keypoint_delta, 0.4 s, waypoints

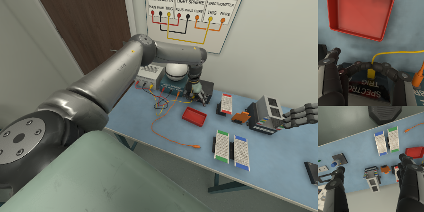R 459 306 153, 0 100 0, -84 0 55, 126, tips 0 -75 145, 23 74 147, 0 74 147, -23 74 147. L 221 581 517, 15 98 -10, -91 18 38, 0, tips 0 11 129, 23 -78 145, 0 -5 131, -23 -78 145. Base. Head 33 51. Camera 1477, 0 78 63, 100 0 0

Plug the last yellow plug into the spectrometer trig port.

R501501502500500500500500500 L500499501501500503501500503t500504500i500486492m500495498r500486492 B500500500
